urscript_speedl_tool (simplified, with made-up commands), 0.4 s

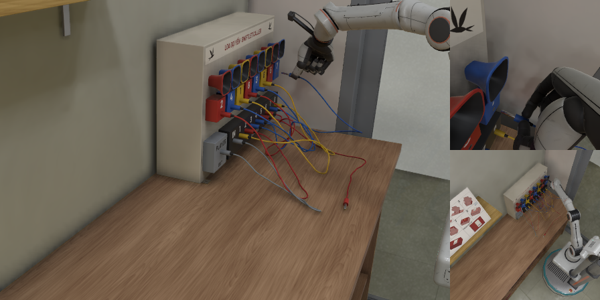R 258 494 1899, -38 91 15, 37 0 93, 0, tips 25 51 154, 26 78 157, 9 64 89, -14 61 80, -31 59 72. Base. Camera 684, 2 37 93, 100 -4 0

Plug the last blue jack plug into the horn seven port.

speedl(in_tool([0.025, 0.001, 0.011, -0.01, -0.24, 0.00]), a=5)
rq_move(255)
set_thumb([0.000, 0.000, 0.000])
set_index([0.000, 0.000, 0.000])
set_middle([0.000, 0.000, 0.000])
set_ring([0.000, 0.000, 0.000])
set_little([0.000, 0.000, 0.000])
set_base([0.000, 0.000, 0.000])
